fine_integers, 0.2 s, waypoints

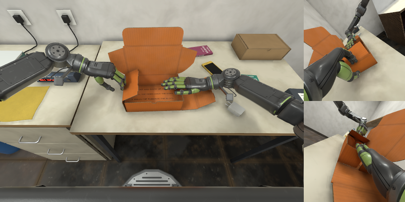R 464 -127 7, -10 52 -85, 12 85 51, 28, tips 49 106 74, 27 143 97, 4 154 102, -18 144 97, -40 123 85. L 462 147 86, 0 -34 -94, -3 94 -34, 30, tips 15 -24 124, 23 -68 125, 6 -69 125, -10 -40 66, -21 -39 60. Base. Head 0 55. Camera 92 2 517, 57 0 -82, 0 -100 0
46375,-12719,671,-1334,-28979,-8024,2772,4915,10562,7433,2668,14310,9671,430,15359,10209,-1774,14446,9724,-3976,12327,8463,46158,14675,8643,428,-30897,5443,2981,1502,-2390,12393,2308,-6815,12483,592,-6928,12491,-1004,-4016,6571,-2131,-3936,5980,0,0,0,9,9605

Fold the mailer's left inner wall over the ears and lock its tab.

45807,-12850,-839,-1493,-28603,-7644,2864,4889,10532,7548,2664,14313,9665,408,15307,10227,-1759,14396,9771,-3994,11822,9035,46221,12591,8628,425,-30482,7330,797,1702,-4490,11793,2208,-6015,12283,592,-6028,12191,-1004,-4016,6271,-2144,-3932,5781,0,3,-1,-9,9578
